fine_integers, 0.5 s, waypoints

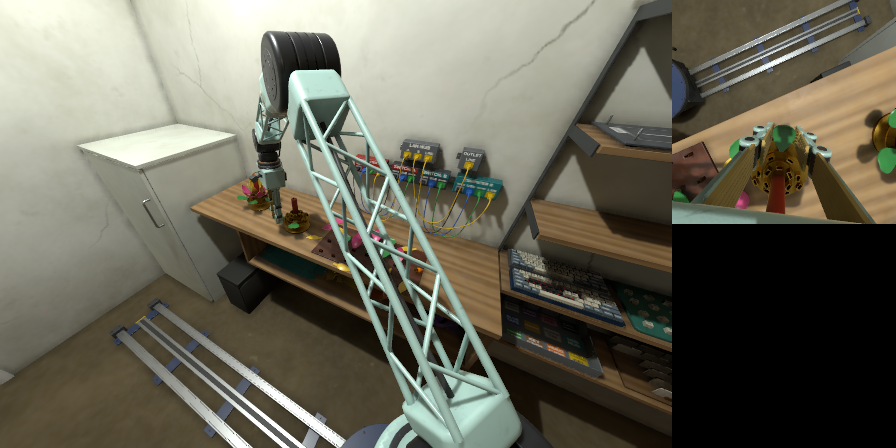R 953 150 96, -2 4 -100, 98 18 -1, 41. Base. Head -20 37. Camera 62 181 682, 75 -27 -60, -34 -94 0
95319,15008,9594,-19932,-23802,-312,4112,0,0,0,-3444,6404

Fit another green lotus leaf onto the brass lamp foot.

95307,15007,8601,-19932,-23806,-318,3861,-11,3,1,-3436,6406
